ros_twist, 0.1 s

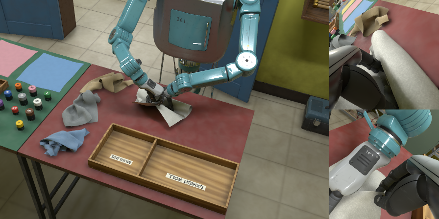R 476 -51 868, -14 1 -99, 6 100 0, 0, tips 16 43 122, 21 57 125, 4 54 123. L 407 -41 779, 0 0 -100, 10 99 0, 96, tips 15 12 123, 21 -96 127, 4 -106 125. Base. Camera 1647 282 2025, -69 -17 -70, -29 95 6

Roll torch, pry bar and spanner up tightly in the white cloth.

right_twist: {linear: {x: -0.013, y: -0.006, z: 0.020}, angular: {x: 0.00, y: 0.00, z: 0.00}}
right_gripper: {position: 0.000}
right_thumb: {thumb_x: 0.000, thumb_y: 0.000, thumb_z: 0.000}
right_index: {index_x: 0.000, index_y: 0.000, index_z: 0.000}
right_middle: {middle_x: 0.000, middle_y: 0.000, middle_z: 0.000}
left_twist: {linear: {x: -0.004, y: 0.013, z: 0.086}, angular: {x: 0.02, y: -0.19, z: 0.00}}
left_gripper: {position: 0.095}
left_thumb: {thumb_x: 0.000, thumb_y: 0.000, thumb_z: 0.000}
left_index: {index_x: 0.000, index_y: 0.000, index_z: 0.000}
left_middle: {middle_x: 0.000, middle_y: 0.000, middle_z: 0.000}
cmd_vel: {linear: {x: 0.000, y: 0.000}, angular: {z: 0.00}}
